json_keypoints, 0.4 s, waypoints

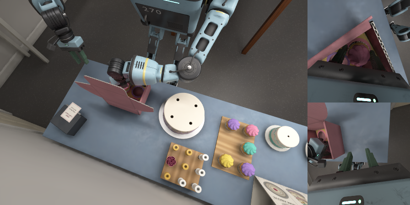R 428 -318 172, 25 24 -94, 12 -97 -22, 40. L 434 -110 37, -6 -5 -100, -70 72 0, 66. Base. Camera 732 191 819, -31 -13 -94, -33 94 -2
{"right": {"points": [398.0, -347.1, 285.1, 424.1, -289.4, 178.8, 431.0, -347.3, 165.9]}, "left": {"points": [440.8, -103.5, 156.3, 403.9, -78.8, 36.8, 464.0, -140.5, 36.5]}, "base": [0.0, 0.0, 0.000]}

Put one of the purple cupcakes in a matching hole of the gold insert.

{"right": {"points": [397.9, -347.2, 285.1, 423.0, -289.5, 178.7, 430.7, -347.3, 165.9]}, "left": {"points": [441.2, -103.1, 162.3, 403.7, -79.0, 42.8, 464.2, -140.3, 42.5]}, "base": [0.5, -0.2, 0.000]}
